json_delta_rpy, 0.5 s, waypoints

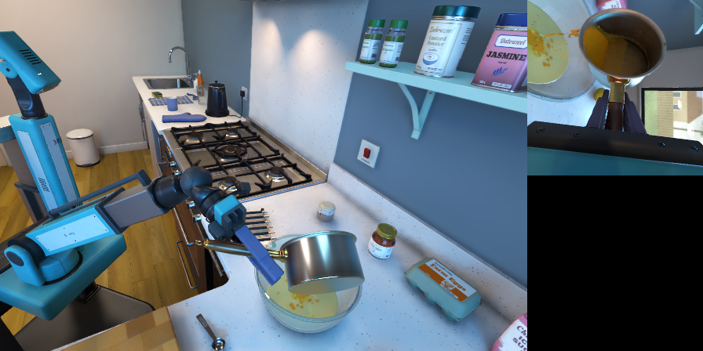R 844 -76 206, 84 -42 -35, 18 -39 90, 25. Camera 904 -424 627, -23 84 -50, 95 30 6

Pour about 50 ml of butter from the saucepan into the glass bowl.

{"arm": {"position": {"x": 3.0, "y": -9.5, "z": -18.9}, "rotation": {"roll": 13.2, "pitch": 4.8, "yaw": 0.8}, "grip": 0.00}}
